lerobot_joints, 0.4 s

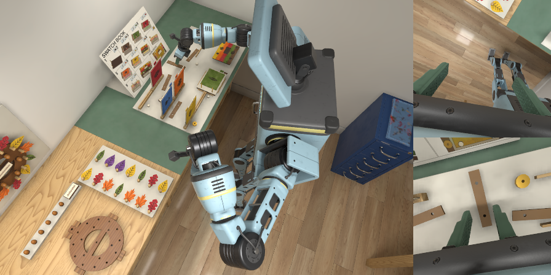R joints 52 51 -48 72 55 -72 -152, 536 -476 864, 25 -8 -97, -26 -97 1, 37. L joints 124 71 -81 128 118 -110 62, 282 320 1229, 0 0 -100, 0 -100 0, 110. Torso joints 513. Base. Camera 260 647 2120, 2 -46 -89, -98 -16 6
{"right_j1.pos": 52.4, "right_j2.pos": 50.7, "right_j3.pos": -47.6, "right_j4.pos": 71.8, "right_j5.pos": 55.4, "right_j6.pos": -71.9, "right_j7.pos": -151.9, "right_grip.pos": 34, "left_j1.pos": 123.7, "left_j2.pos": 71.4, "left_j3.pos": -80.7, "left_j4.pos": 127.7, "left_j5.pos": 118.3, "left_j6.pos": -110.3, "left_j7.pos": 62.2, "left_grip.pos": 100, "t1.pos": 513.5, "forward.pos": 0.0, "left.pos": 0.0, "turn_left.pos": 0.0}

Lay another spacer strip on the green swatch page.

{"right_j1.pos": 50.4, "right_j2.pos": 50.1, "right_j3.pos": -48.0, "right_j4.pos": 71.0, "right_j5.pos": 54.8, "right_j6.pos": -69.2, "right_j7.pos": -152.0, "right_grip.pos": 34, "left_j1.pos": 123.7, "left_j2.pos": 71.4, "left_j3.pos": -80.7, "left_j4.pos": 127.7, "left_j5.pos": 118.3, "left_j6.pos": -110.3, "left_j7.pos": 62.2, "left_grip.pos": 100, "t1.pos": 513.4, "forward.pos": 0.0, "left.pos": 0.0, "turn_left.pos": 0.0}
